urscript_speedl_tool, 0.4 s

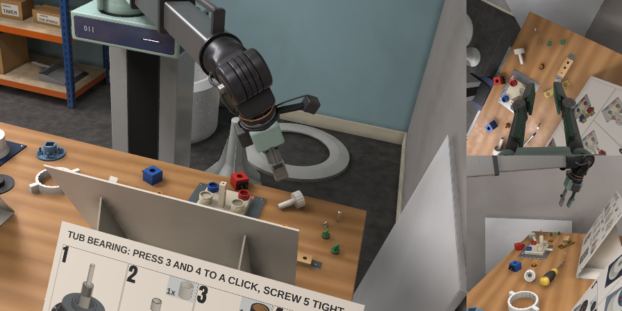R 128 537 874, 36 89 29, 26 20 -94, 30. Base. Camera 752, 4 51 86, 100 -8 0

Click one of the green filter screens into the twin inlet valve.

speedl(in_tool([0.158, 0.062, 0.146, 0.07, 0.18, -0.66]), a=5)
rq_move(175)
set_base([0.000, 0.000, 0.000])
